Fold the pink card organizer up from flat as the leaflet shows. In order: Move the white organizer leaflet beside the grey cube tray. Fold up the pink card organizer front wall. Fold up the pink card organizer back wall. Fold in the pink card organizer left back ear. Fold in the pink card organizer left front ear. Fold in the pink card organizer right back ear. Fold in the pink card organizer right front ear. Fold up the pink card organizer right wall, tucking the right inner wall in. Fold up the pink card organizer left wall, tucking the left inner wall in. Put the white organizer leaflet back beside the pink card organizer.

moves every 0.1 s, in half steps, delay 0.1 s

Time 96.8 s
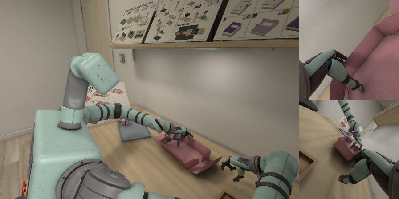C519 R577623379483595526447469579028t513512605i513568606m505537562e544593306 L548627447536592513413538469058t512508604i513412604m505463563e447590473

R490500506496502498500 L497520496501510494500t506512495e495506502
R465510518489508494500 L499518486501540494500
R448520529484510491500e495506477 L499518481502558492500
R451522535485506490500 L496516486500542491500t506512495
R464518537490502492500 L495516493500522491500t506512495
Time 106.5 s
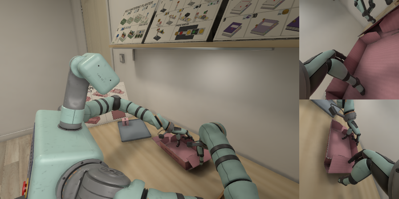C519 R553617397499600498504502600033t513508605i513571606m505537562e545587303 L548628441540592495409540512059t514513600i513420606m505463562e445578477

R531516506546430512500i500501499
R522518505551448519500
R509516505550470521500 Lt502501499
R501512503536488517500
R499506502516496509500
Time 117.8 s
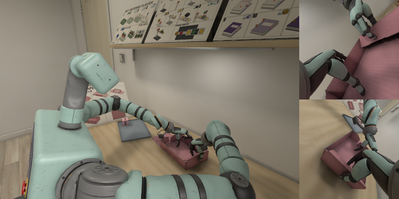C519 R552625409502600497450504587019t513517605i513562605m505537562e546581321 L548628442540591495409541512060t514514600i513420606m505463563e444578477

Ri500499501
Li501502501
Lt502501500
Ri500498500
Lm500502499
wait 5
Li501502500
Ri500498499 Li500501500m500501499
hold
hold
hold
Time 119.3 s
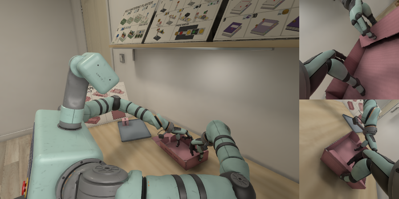C519 R552624409502600497450504587019t513517605i513561605m505537562e546581321 L548628441540591495409540512060t514514600i513420606m505464562e444578477

hold
L497518501498500499500
Ri500498500 Li501502500m500500499
Rt500505500i500501501
R501500498 L500516500
R501500498502500501500t500505500i500501500 Li500502501
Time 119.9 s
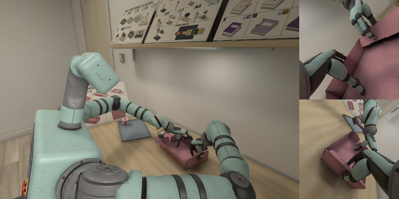C519 R552624409502600497450504587018t513519605i513562605m505537562e546581321 L548628442540592495409540512059t514514600i513420605m505463562e444578477

R502500496t500505500
Rt500504499i500494499 Li500503501
R502500496t500505499i501490499m500500499
R502500496502500501500
R502500496t500504499m500500498
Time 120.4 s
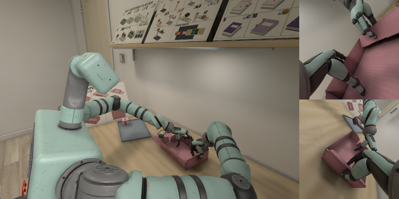C519 R553624408501600498450502587012t513524604i513561605m505536561e547581320 L548628442540591495409541512060t514514600i513420606m505464562e444578477

R502500496
R503500495 Li501503500m501500500
R503500495500500500500i501492498
R503500495502500501500i501491498 Li501502500m501500501
R503502495
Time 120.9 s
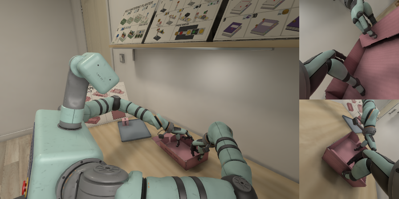C519 R553624408501600499450501587010t513526604i513562605m505537560e547582319 L548628441540591495409540512060t514514600i513421605m506463562e444578477

R505502496 Li501502501
R505500496500500500500t501502500i501492499 Li501503501m500501500
R503500495502500501500 Li501504501
R503502495 Li501505501
Rt500501499
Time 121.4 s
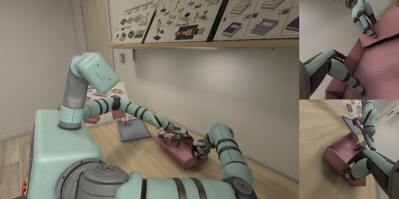C519 R553624407500600501450499587009t513528604i513563606m505536560e547582318 L548628442540592495409540512060t514514600i513420606m506464563e445578477

R502502496500500500500
Lm499500500
hold
R504502497499500502500
hold
Li500504501
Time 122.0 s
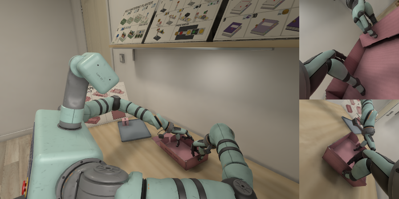C519 R553625407499600502450498587009t513528603i513563606m505536560e546583318 L548628442540591495409540511059t514514600i514420606m505464562e444578477

Lt501501499
Li500505501
Li500505501m501500500
hold
Li500504501
Lm500500501
hold
Lm500499501
Li500504501
hold
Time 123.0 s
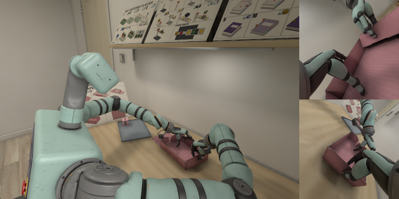C519 R553625407499600502450498587009t513528603i513563606m505536560e546583318 L548628442541591495410541512060t514514600i513419606m505464562e444579477

Li501504501
hold
Li501504501
Li501503500m500500501
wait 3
Lm500501500
Li501503501
hold
Li501504501m500501499
L498516499
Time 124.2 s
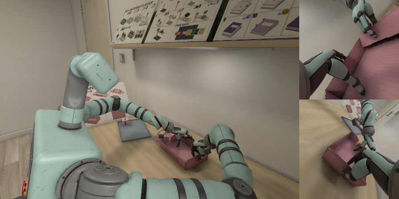C519 R553625407499600502450498586009t513528603i513563606m505536560e546583318 L548628442540591495409541511060t514514600i513419605m505463563e444578477

Li501504501
Li501504501
hold
hold
Li500504501
hold
hold
Lt501501500
Lm500500499
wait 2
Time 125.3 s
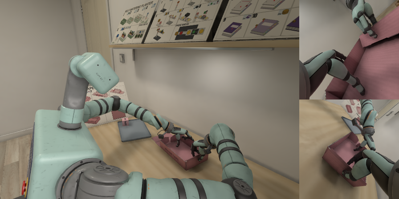C519 R553625407499600502450498587009t513528603i513563606m505536560e546583318 L548628442541591495409541512060t514514600i513419606m505463562e444579477

hold
Li501503500
Lm500500501
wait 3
Li500503501
hold
Li500504501
hold
Li501505501
hold
hold
Lm500501500
hold
hold
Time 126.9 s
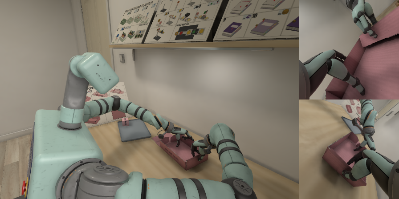C519 R553625407499600502450498587009t513528603i513563606m505536560e546583318 L548628442540591495409541511059t514513600i513420606m505464562e444578477

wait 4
Lm501500500
hold
Lt502501500
hold
R502500496
hold
hold
R500502500498500499500 Lt502501499
R498502504496500498500 Lm499499500
R499500502496500498500
R500500500
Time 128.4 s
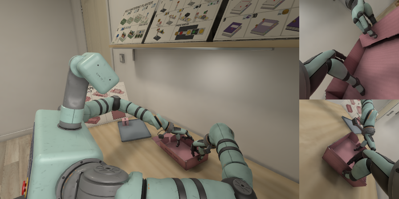C519 R553625407499600501450499587009t513527603i513561606m505536560e546583319 L548628442540591495409541512059t514514600i513420606m505463562e444578477

Rt500502500 Lm500500501
Ri500493499
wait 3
R501502498 Lm500501501
R502502496t500503499 Li500505501
Lm501501501
hold
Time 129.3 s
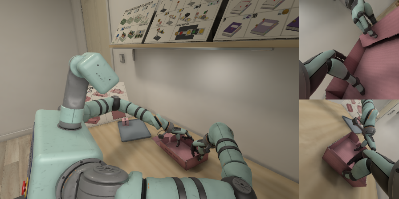C519 R553625407500600500450500587009t513527603i512561606m505536560e546582319 L548628442541591495410541511059t514513600i513420606m505463562e444579477

R502500496
Rt500501500
Li501505501
hold
Lm500499500
hold
hold
hold
Li502504501
Lm499500500
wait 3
Lm500501500
hold
hold
Li500504501m501500500
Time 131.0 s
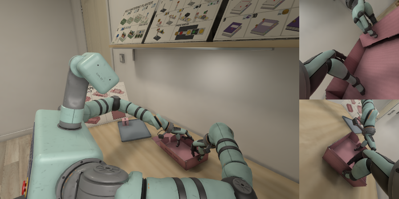C519 R553625407500600500450500587009t513528603i512562606m505536560e547582319 L548628442541591495410541511060t514513600i513419606m505463562e444579477

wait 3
Lm500501501
hold
hold
Li500504501
hold
Li500504500
Li501504500
L499516502498496499500i501503500m500500499
Rt500502499 L498512504498490495500t501502500
R501502498 L497510505499486493500
L497508505499484493500i500502501
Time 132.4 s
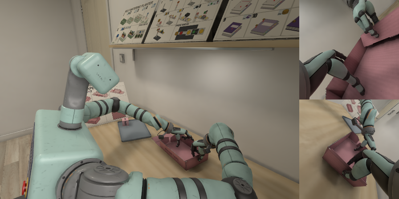C519 R553625407500600500450500586008t513528603i512562606m505536560e547582319 L548628442542590497410543507059t514513600i513421606m505464562e443581477

Rt500501500 L500510504499484493500i500497500
R501502498 L500512504498486495500i499492499
L500512504500486496500i500491498
L501514503500486496500i500494498
R502504496500500500500 L501514503500490496500i500497499
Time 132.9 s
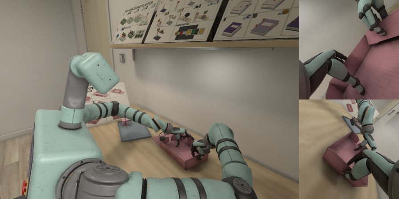C519 R553625407500600500450500587009t513528603i512561606m505536560e546582319 L547627444544590503410544494063t514514600i513413604m505464562e442587476

R502506496i501493499
R504506497500500500500 Lt503501499
hold
R502504496500500500500
R502506496502500501500
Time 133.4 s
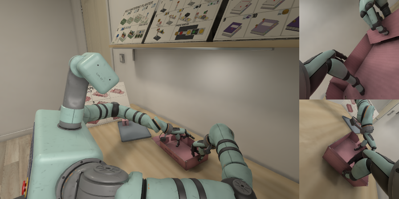C519 R553625407500600501450499586008t513528603i513561606m505536560e546583318 L547628444544590504411544492063t514513600i513411604m505464562e442588476

Lt502502500
L501512498
hold
hold
R499502502496500498500i501496500 L500510500499498497500
R497500505495500497500t500501500i500499500 L500508500499496497500
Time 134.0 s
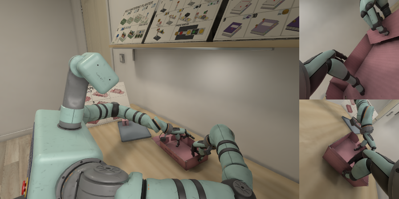C519 R553626407499600502450498586008t513528603i513561606m505537560e546584318 L547627444544590504411544492063t513513600i513411604m505464562e442589476

R497500505t500499500i500501500 L502504501
R495500504i500502500 L500500500501496498500
R496498503 L496486500499492506500
R496496503 L489472499498486517500
L473466495494472528500t499499502e525452496
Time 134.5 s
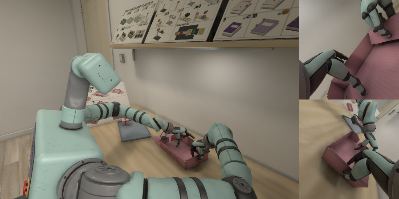C519 R553626408500600500450500586012t513525604i513563606m505537560e546583319 L547626445540592506409540486065t515515600i513411604m505464562e443588476

L458470489491462538500t498497503e533450490
Rt500502499 L461478483490466535500e533462486
Rt500503499 L470488479490474531500t498498501e532472483
L475494479489476528500
L478494481488478526500
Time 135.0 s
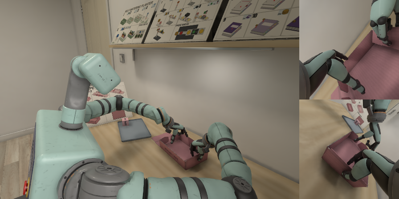C519 R553625408500600500450500586012t513526603i513563606m505537560e547583320 L538621441510599504410510458062t513512603i513411604m505464562e450577474

Ri500498500 L486494488494488515500
Ri499498500 L494496494499496506500
hold
Rt500503500 L498498499
hold
hold
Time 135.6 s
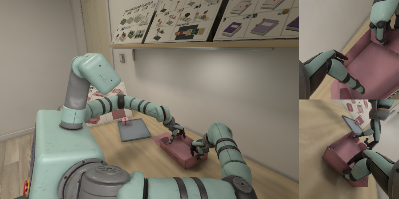C519 R553625408500600500450500586011t513526604i512563606m505537560e547583319 L535620439500600500413500450061t512511603i513411604m505464562e454573471

R496500498t500503499i501498499 L496498498
Ri501497499 L495498497
R496500498
hold
L498496499
hold
Lt501512495i506488495m500504504
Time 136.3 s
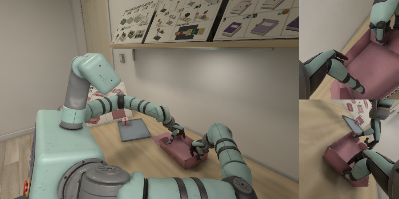C519 R552626408500600500450500586010t512527603i513563605m505537560e547583319 L535620439500600500413500450061t512511603i513411604m505464562e454573471

Ri500497500 Lt502515493i507489496m500500508
Li506491496m499495512
Li503491494m499494512
Ri501497500 Li502491493m499492512
L498498499i501492494m500490511
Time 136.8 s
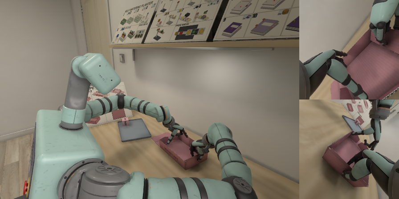C519 R552626408500600500450500586010t512527603i512563605m505537560e547583319 L535620438500600500413500450081t514525597i520397598m504461576e454573471

Rt501502499 Li501492494m500489511
Li501493494m500487510
Li501493494m500486508
Ri500497500 Li501493493m500484507
Li501493493m500483506
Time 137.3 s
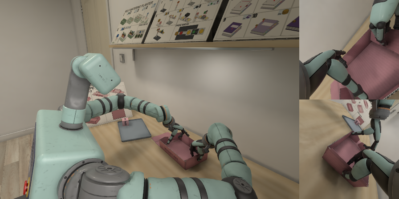C519 R552626408500600500450500586010t513527603i513563605m505537560e547583319 L535620438500600500413500450081t514525597i521389592m504442593e454573471

Li501493493m500483504
Rt500501500 Li501493493m500482502
Li501494493m500481500
Lm500483498
Rt501502500 Lt500502499i500499498m500488498
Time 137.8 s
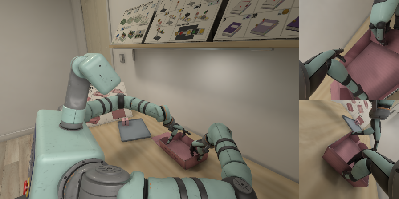C519 R552626408500600500450500586010t513526603i513562606m505537560e547583319 L535620438500600500413500450081t514525597i523381584m504413598e454573471

Lt500503497i498502501m500490498
Lt498505495i496505503m500489497
Lt498506494i496507504m499487496
Lt498503495m499489496
Lm500493497
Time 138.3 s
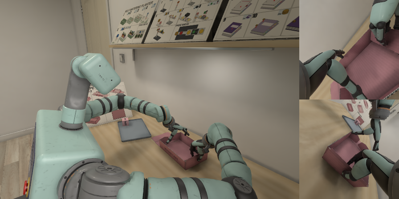C519 R552626408500600500450500586010t513527603i513562606m505537560e547583319 L535620438500600500413500450081t513530592i518389591m504394593e454573471

Lt500501498m500497498
hold
Rt500502500 Li502501502m500503504
Li504492494m500501505
Li504491493m500500504
Li503491492m500496501
